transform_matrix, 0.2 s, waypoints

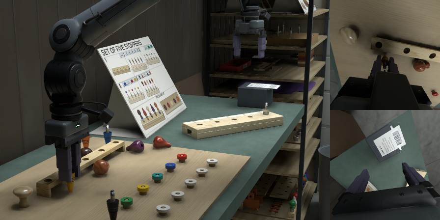R 359 -330 202, 0 0 -100, -96 27 0, 94. L 453 652 54, 0 1 -100, 6 -100 -1, 22. Base. Camera -185 1489 439, 43 -87 -23, -90 -44 -1
right matrix: -0.265 -0.964 -0.001 0.359 -0.964 0.265 0.000 -0.330 0.001 0.001 -1.000 0.202; gripper: 0.094
left matrix: 0.998 0.060 0.001 0.453 0.060 -0.998 0.007 0.652 0.002 -0.007 -1.000 0.054; gripper: 0.022
base: 0.000 0.000 0.000

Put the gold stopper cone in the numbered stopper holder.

left matrix: 0.998 0.060 0.002 0.452 0.060 -0.998 0.008 0.651 0.002 -0.008 -1.000 0.069; gripper: 0.000
